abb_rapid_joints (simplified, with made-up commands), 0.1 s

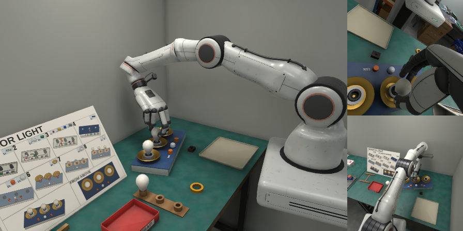R joints 13 66 43 -44 136 138, 654 -135 110, 1 1 -100, -92 38 -1, 49, tips 20 31 177, 34 101 178, 9 102 178, -14 59 82, -31 58 75. Torso joints 576. Base. Camera 151 775 594, 39 -84 -37, -91 -41 -1
MoveAbsJ [13.2,66.3,43.0,-44.4,135.6,138.2], v10, fine, tool0;
g_MoveTo 49.2;
Set_thumb [20.3,31.1,176.6];
Set_index [33.9,100.7,177.8];
Set_middle [9.0,102.5,178.2];
Set_ring [-14.0,58.8,82.3];
Set_little [-31.0,58.0,74.8];
Set_torso [576.1];
Set_base [0.0,0.0,0.0];

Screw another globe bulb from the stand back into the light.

MoveAbsJ [8.4,64.5,46.5,-56.0,133.4,120.3], v500, fine, tool0;
g_MoveTo 52.4;
Set_thumb [20.9,29.5,176.6];
Set_index [33.9,103.1,177.8];
Set_middle [8.9,103.1,178.1];
Set_ring [-14.5,58.4,88.1];
Set_little [-30.7,56.2,81.1];
